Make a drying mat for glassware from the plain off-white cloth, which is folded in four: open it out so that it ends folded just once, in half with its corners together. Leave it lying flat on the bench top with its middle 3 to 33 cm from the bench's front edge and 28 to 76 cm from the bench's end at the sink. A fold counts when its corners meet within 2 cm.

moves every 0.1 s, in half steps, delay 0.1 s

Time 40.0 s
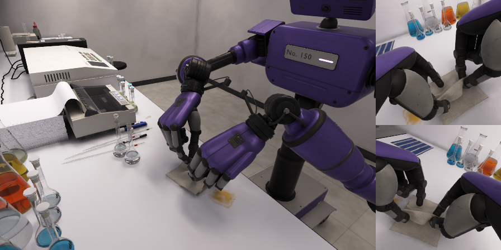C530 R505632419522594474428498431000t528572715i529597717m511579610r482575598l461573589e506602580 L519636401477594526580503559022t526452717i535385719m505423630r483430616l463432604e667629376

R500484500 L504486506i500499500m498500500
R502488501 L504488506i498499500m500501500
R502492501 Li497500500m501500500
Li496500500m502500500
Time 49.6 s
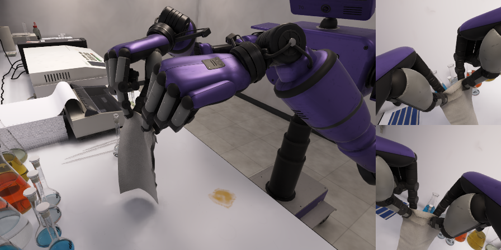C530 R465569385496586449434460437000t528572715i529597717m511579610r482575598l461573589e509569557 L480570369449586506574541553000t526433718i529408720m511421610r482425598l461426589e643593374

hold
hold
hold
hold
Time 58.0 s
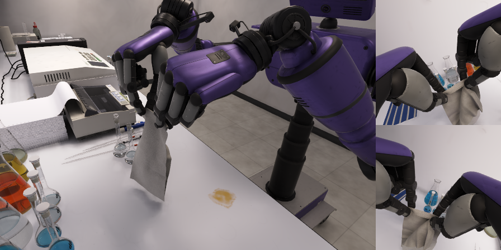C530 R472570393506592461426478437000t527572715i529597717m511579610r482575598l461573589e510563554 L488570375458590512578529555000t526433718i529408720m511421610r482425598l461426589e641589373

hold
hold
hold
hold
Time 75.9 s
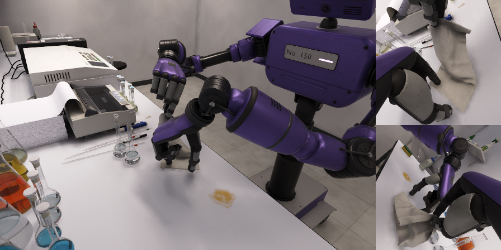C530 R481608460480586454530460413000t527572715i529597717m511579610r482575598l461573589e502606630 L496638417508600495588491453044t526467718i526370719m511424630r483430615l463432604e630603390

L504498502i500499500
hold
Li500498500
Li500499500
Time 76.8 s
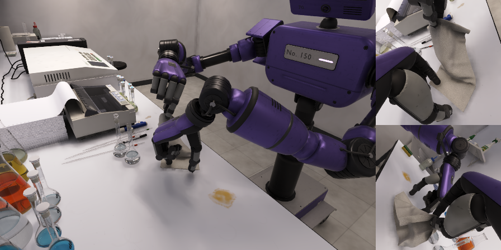C530 R481608460480586454530460413000t527572715i529597717m511579610r482575598l461573589e502606630 L497638417508600494587491452045t526467718i526369719m511424630r483430615l463432604e630603390

R502502501 L514500478494518504500
R502504501 L516500477492520503500
R502506501 L518502473492522503500
R502510501 L517502470491522505500i500502500
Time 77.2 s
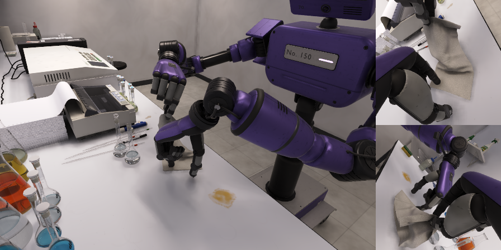C530 R482609460480586453529459413000t527572715i529597717m511579610r482575598l461573589e503607630 L499638412502599488580491440045t526467718i526367720m511424630r483430615l463432604e633604387

R502514501 L517502470491524505500
R502516501 L519502471491524505500i500503499
R502518501 L520502469492524503500
R504520502 L517502470494524504500
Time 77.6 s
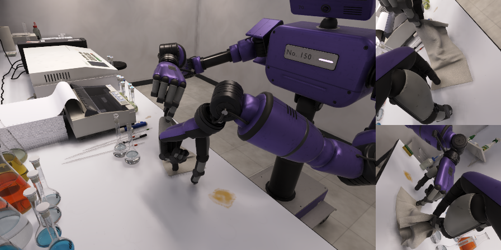C530 R481612460480586453529459413000t527572715i529597717m511579610r482575598l461573589e503608631 L502638405493598482568491427045t526467718i526368720m511424630r483430615l463432604e637604383

R504522502 L514502471494522504500
R502522501 L515500474493520506500
R502522501 L515500476494518504500
R502520501 L513502479497516503500
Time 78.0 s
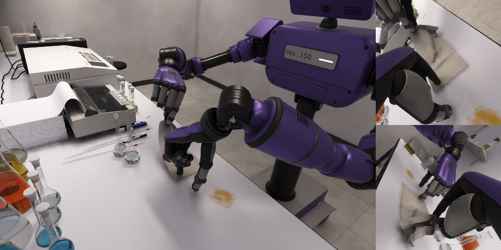C530 R481618460480586453529459413000t527572715i529597717m511579610r482575598l461573589e505611632 L505638399484597479555491417044t526467718i526369719m511424630r483430615l463432604e641605380

R502516501 L509500484497514503500
R502508501 L506490492496510505500
L503478497494508504500
L499466502493510506500i500499500
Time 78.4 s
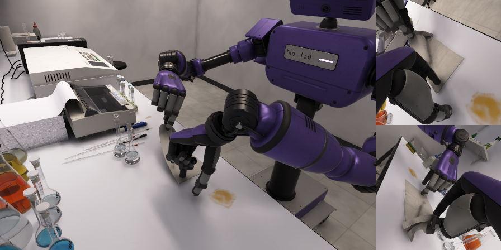C530 R481622459480586453529459414000t527572715i529597717m511579610r482575598l461573589e506613632 L506638395478595479545491411044t526467718i526370719m511424630r483430615l463432604e643605378

L498460506495514507500
L498464506498512504500
L498474506500508500500
L500486504
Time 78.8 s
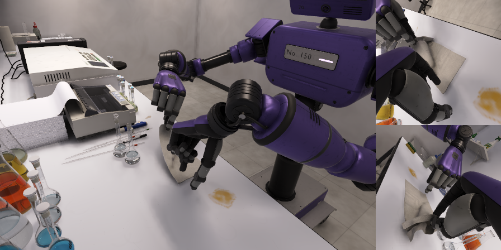C530 R481621460480586453529459413000t527572715i529597717m511579610r482575598l461573589e505613632 L505630395471593478538490408045t526467718i526369719m511424630r483430615l463432604e643602377

hold
L501498503500500500500
hold
R501498503500498500500
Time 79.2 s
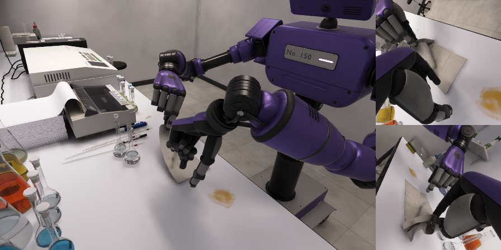C530 R482621460480586453529459413000t527572715i529597717m511579610r482575598l461573589e505613632 L505629396472593478536490407045t526467718i526369719m511424630r483430615l463432604e641601378

R496498498502496501500 L506500502
R490500493504494502500 L510502507500498500500
R482504490507490503500 L511506509500496500500
R477504488508486506500 L513510510500496500500
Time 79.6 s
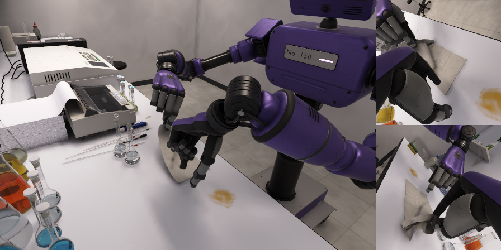C530 R480622459481587454532461414000t527572715i529597717m511579610r482575598l461573589e505612630 L505629396472593478536490407045t526467718i526369719m511424630r483430615l463432604e642601377

R474504489511486505500 L515512511500496500500
R479506489511486505500 L515512511500496500500
R481508490508488506500 L513512510500496500500
R481510490507488505500 L511514511501496498500
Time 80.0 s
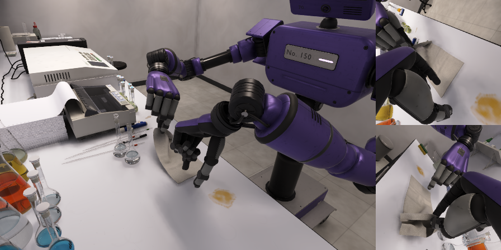C530 R475624456483589458544469416000t527572715i529597717m511579610r482575598l461573589e502608621 L508632398472593477540489409045t526467718i526369719m511424630r483430615l463432604e645605376

R481514490507490505500 L511514511501496498500
R481516488507490505500 L509514510503496499500
R484516491507492505500 L509512508502496501500
R488514493507492505500 L508510508
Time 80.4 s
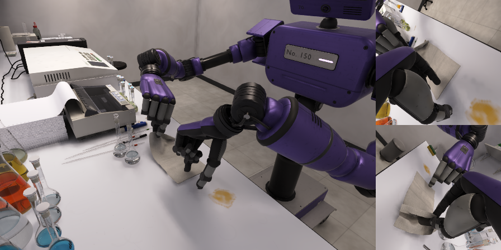C530 R470628454485591461553474419000t527572715i529597717m511579610r482575598l461573589e501606612 L510636400473593476543489410045t526467718i526369719m511424630r483430615l463432604e647608376

R491510496504494506500 L506508507500498500500
R495506496503498503500 L505504504
R498502499501500503500
hold
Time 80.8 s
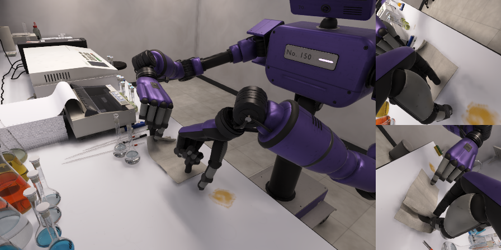C530 R468631452485592464558479421000t527572715i529597717m511579610r482575598l461573589e501604607 L511638401473593476545490411044t526467718i526369719m511424630r483430615l463432604e649611376

L502500501
hold
hold
hold
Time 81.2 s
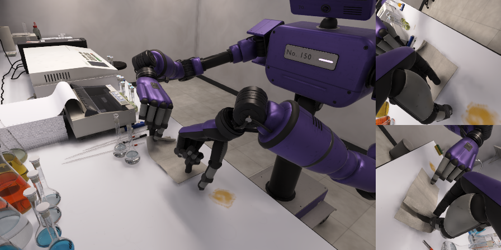C530 R467631452484592463558479421000t527572715i529597717m511579610r482575598l461573589e501604607 L511638401473593476545490411044t526467718i526369719m511424630r483430615l463432604e649611376

R499498497502500501500 L503500499i500500501
R496500494506500502500 L506500496
R499504487506500502500 L509500489
R506506481505500504500 L512502481e496492498
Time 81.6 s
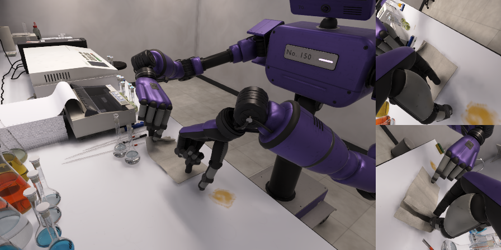C530 R466631451483592466558481421000t527572715i529597717m511579610r482575598l461573589e501603605 L511638401473593476545490411045t526467718i526368720m511424630r483430615l463432604e649611376

R509510478505500504500 L514502478i500502500
R510510476505500504500 L514502478
R512510477505498504500 L512502477i501503499
R513510475504498506500e503488453 L512502477
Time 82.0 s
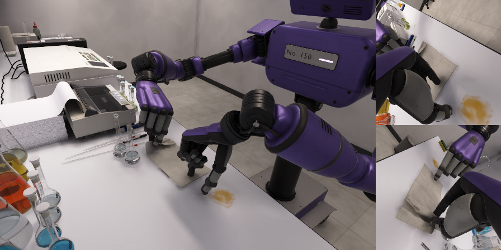C530 R468634446482593470559486421000t527572715i529597717m511579610r482575598l461573589e501601600 L514638396473593477545491411045t526467718i526368720m511424630r483430615l463432604e652610374

R510510476509500510500 L513500475
R512510477512498512500 L514500478
R515506476514498513500 L512500481
R511508479514500513500 L512500483
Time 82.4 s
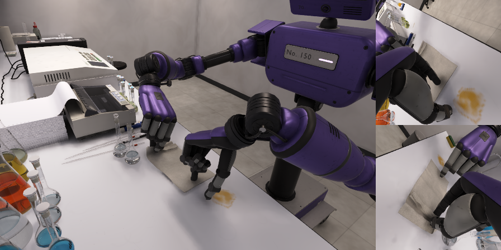C530 R470637441476594477561496421000t527572715i529597717m511579610r482575598l461573589e501597592 L516638391473593477545491411044t526467718i527370719m511424630r483430615l463432604e655610372

R509504484509500510500 L511500485
R507502490506498507500 L507500488
R503500499 L504500495
R498498506t502523491i504476490
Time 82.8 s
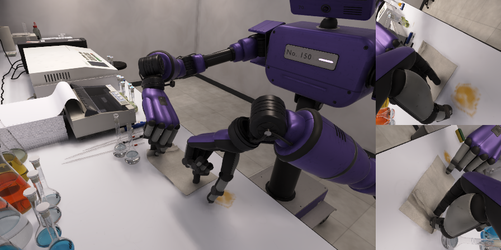C530 R471639438470594484562506422000t527572715i529597717m511579610r482575598l461573589e501593585 L518638388473593477545491411044t526467718i527370719m511424630r483430615l463432604e657610370

R495500511496500498500t501515495i503483494m500499503r500499503l501499503
R495498511t500499500i500498499m500499508r500496511l502497509 Li499500501
R497498507496500498500t499488502i499508502m500496514r500497509l501498510
R498498506t499485503i498510503m499499516r500497512l501497511
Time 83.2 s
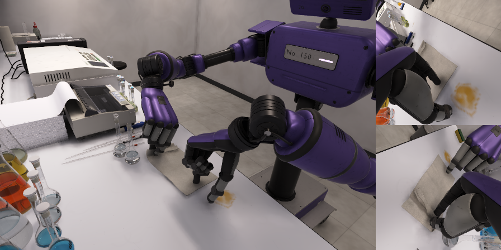C530 R469639440470594483562505421000t527571715i529597717m511577615r483572605l462570595e501594586 L518638388473593477545491411044t526467718i526370720m511424630r483430615l463432604e657610370

R498500506t499483503i498512503r500498509 Li500499500
R498500506t500492501i499507501r500498505l501498505
R498500506t500495500i499508500m500500503r500500502l501500502
R498500506500500500500t500500499i499505500
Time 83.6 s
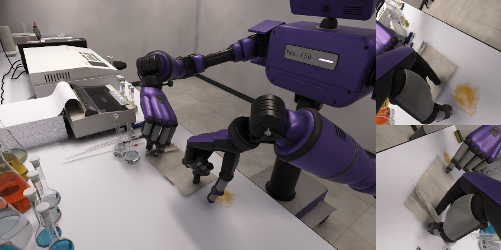C530 R468639441471594482562504421012t526554718i527608720m511577629r483570615l462568604e501594588 L518638388473593477545490411044t526467718i526370720m511424630r483430615l463432604e657610370

R497500507t500496500i498510500
R499500508
R498500506t500494500i498511499m500500499 Li500499500
R498500506499500497500i499509500
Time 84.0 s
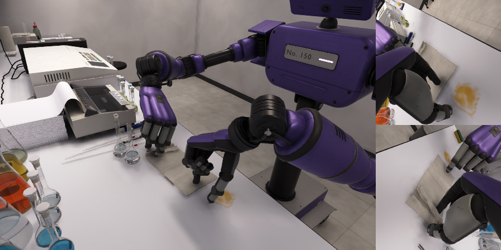C530 R468639442471594481562503421019t526551718i526615719m511576631r483570615l463568604e501594589 L518638388473593477545490411044t526467718i526370720m511424630r483430615l463432604e657610370

R498500506t500494500i499510500 Li500498499
R497498507t500493500i500507500
R498498506i500505500
R500498504
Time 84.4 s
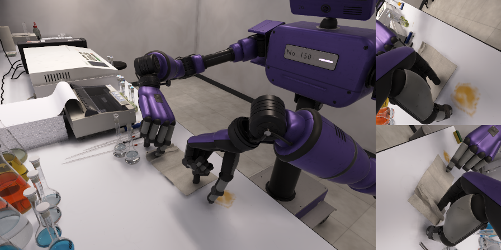C530 R467639443472594481562502421031t526543717i526626719m511576630r483570615l463568604e501595590 L518638388473593476545490411044t526467718i526369719m511424630r483430615l463432604e657610370

Ri500500501
Ri500499501 Li501499501
Ri500497500
Ri500497500
Rt500502500i500495500
R501500498501498503500i500495500 L501502503i500499501
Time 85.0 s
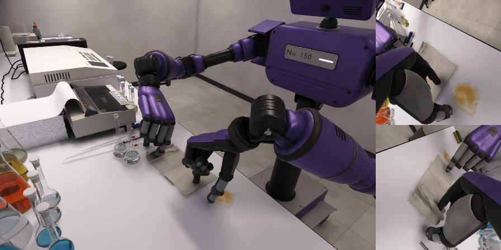C530 R467639443472594481562502421033t526542717i526626719m511576630r483570615l463568604e501595590 L518638388473593476545490411044t526467718i527369719m511424630r483430615l463432604e657610370

R501500498503498503500t500504500 L501504503
R500500500505498504500t501514497i502486497m500500497r500500497l500501497
R496500505507500505500t502520496i503481496m500499494r500500495l501501495
R494498508507500505500t502526493i503474493r500500495
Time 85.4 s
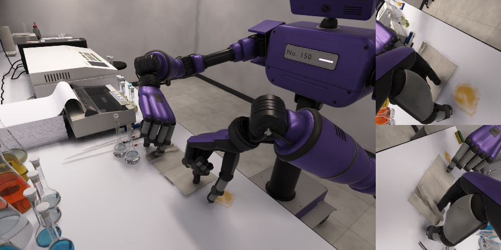C530 R467639443471594481563504422025t526547717i526620719m511576629r483570615l463569604e501594589 L518638388473593477545491411044t526467718i527370720m511424630r483430615l463432604e657610370

R493496510507500505500t501520495i502480495m500500494r500500495l502501496 Li500497500
R493496510505500504500t501515496i502485496m500500494r500501495l501501496
R493496510505500504500m500500494r500501495l501501496
R493498512t498482507i497514506m499501510r500500508l500498507
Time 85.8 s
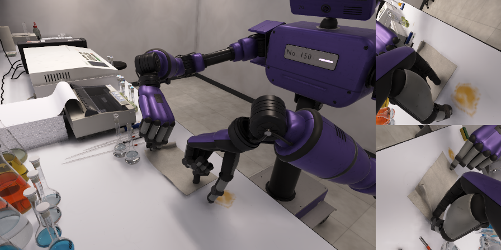C530 R465639445468594486563510423000t528573711i530595713m511575620r483571608l463570598e500592588 L518638388473593477545491411044t526467718i527370719m511424630r483430615l463432604e657610370

R493498512501500503500t498487505i497512505m499501510r499500508l500498507
R493498512503500503500t499501501i499499501m500501504r499501503l500499503 Li499497500
R493498512t499498502i499502502m500501503r500500502l500500502
R493500510i499501502
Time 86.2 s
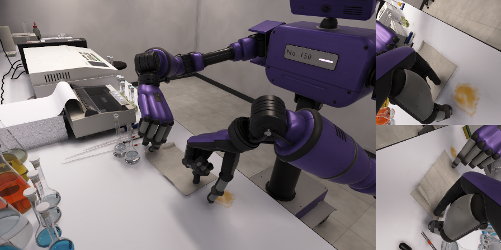C530 R462639448465593488563513423002t527562716i528604718m511576627r482571613l463569603e500591589 L518638388473593477545491411044t526467718i526370719m511424630r483430615l463432604e657610370

R493498510502500501500t500500501i499502501m500500502r500500501l501500501 Li500496501
R495500507t500497500i499503501m500500501r500500501l500500501
Rt500498500
Rl500500501
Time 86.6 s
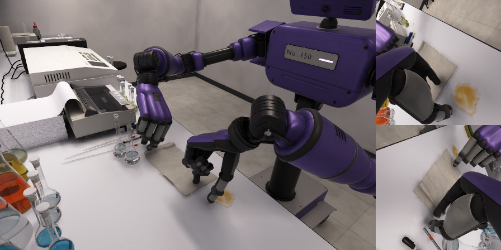C530 R461638450465593488563514423001t526563717i528603719m511576629r483571614l463568603e500590590 L518638388473593477545491411044t526467718i526369719m511424630r483430615l463432604e657610370

Ri499503501 L501504503
R502498501i499504501
R507486503503502503500
R515474506507502505500 Li500497500
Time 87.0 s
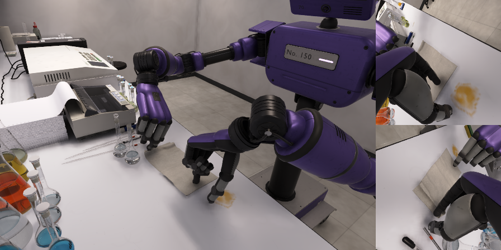C530 R461638450465593489562515423005t526559718i527605720m511576630r483570615l462568604e500590590 L518638388473593477545491411044t526467718i526369720m511424630r483430615l463432604e657610370

R526468505508500506500i500501500
R539474499508500506500i500499500e503478468
R551484493508500506500e504482465
R559486488507500505500
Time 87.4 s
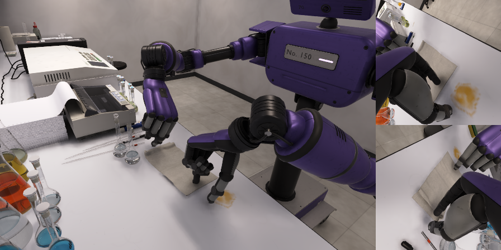C530 R467633451460592495561522424006t526559718i527606720m511576630r483570615l462568604e499586589 L518638388473593477545491411044t526467718i526369719m511424630r483430615l463432604e657610370

R563490485507498505500
R560498486505498504500
R561504489504500502500
R560508493503500499500 Li501497501
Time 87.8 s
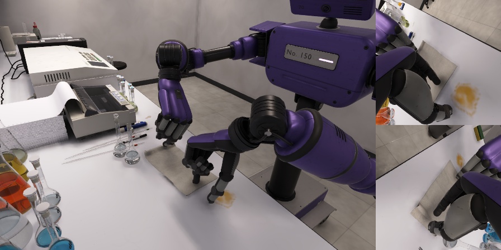C530 R480632448456590498560528425006t526559718i527605720m511576630r483570615l462568604e499584586 L518638388473593477545491411044t526467718i526369719m511424630r483430615l463432604e657610370

R554512495503498499500
R545518497
R527524503
R512526507501500498500
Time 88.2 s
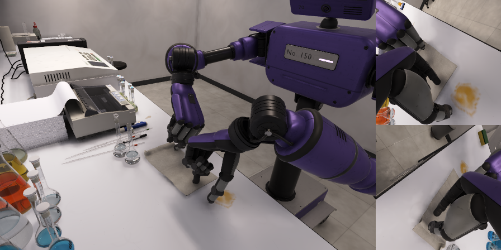C530 R491635447455590499560529425006t526559718i527605720m511576630r483570615l462568604e500586584 L518638388473593477545491411044t526467718i526369720m511424630r483430615l463432604e657610370

R499516513 Li500497500
R491504516499500497500
R485504520498500495500i500501500
R484504523
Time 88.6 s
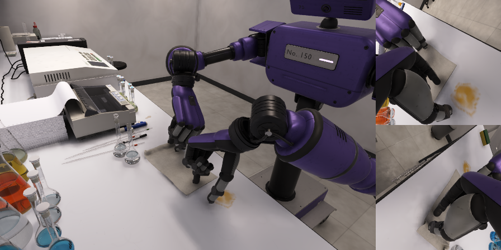C530 R490638449456590499560528425005t526559718i527605720m511576630r483570616l462568604e500589586 L518638388473593477545491411045t526467718i526369719m511424630r483430615l463432604e657610370

R484504523499500497500e498504510
R482504521
R482504523499500497500
R482504523499500497500i500501500 Li501498500
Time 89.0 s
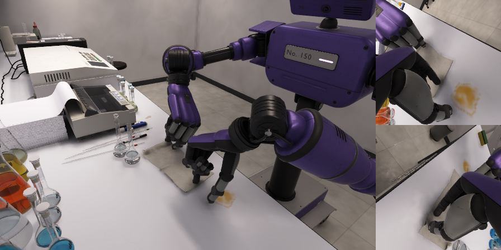C530 R487638453458591497561526425005t526559718i527605719m511576630r483570616l462568604e499589592 L518638388473593477545491411045t526467718i526368719m511424630r483430615l463432604e657610370

R482504523499500497500i500502500
R482504523
R482504523501502498500
R484504523499502497500 Li500499501
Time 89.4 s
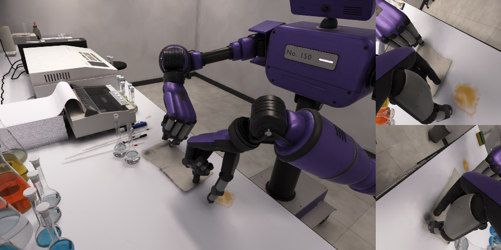C530 R483638457460591495561523424006t526559718i527606719m511576630r483570616l462568604e498591597 L518638388473593477545491411045t526467718i527368719m511424630r483430615l463432604e657610370

R484506523
R484506523500500500500i500499500 Li500500501
R485506520500500500500
R487506516
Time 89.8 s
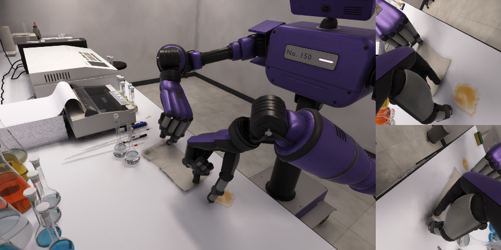C530 R480638461461592493561520424006t526559718i527607720m511576630r483570616l462568604e498592602 L518638388473593477545491411045t526467718i526368720m511424630r483430615l463432604e657610370

hold
R496504505503500499500i500498500
hold
hold
